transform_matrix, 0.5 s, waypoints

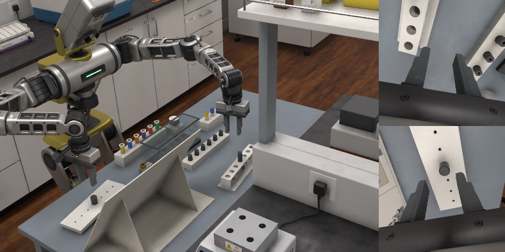R 382 -306 128, 0 0 -100, -99 -15 0, 40. L 593 206 122, 0 0 -100, -97 -25 0, 34. Base. Camera 1505 -1058 1071, -57 64 -51, 77 63 -7
right matrix: 0.149 -0.989 0.001 0.382 -0.989 -0.149 -0.003 -0.306 0.003 -0.001 -1.000 0.128; gripper: 0.040
left matrix: 0.249 -0.969 0.003 0.593 -0.969 -0.249 -0.002 0.206 0.003 -0.002 -1.000 0.122; gripper: 0.034
base: 0.000 0.000 0.000

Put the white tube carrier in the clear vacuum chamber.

right matrix: 0.149 -0.989 -0.003 0.384 -0.989 -0.149 -0.001 -0.306 0.001 0.003 -1.000 0.126
left matrix: 0.248 -0.969 -0.001 0.595 -0.969 -0.248 0.000 0.205 0.000 0.001 -1.000 0.120
base: 0.050 -0.002 -0.085
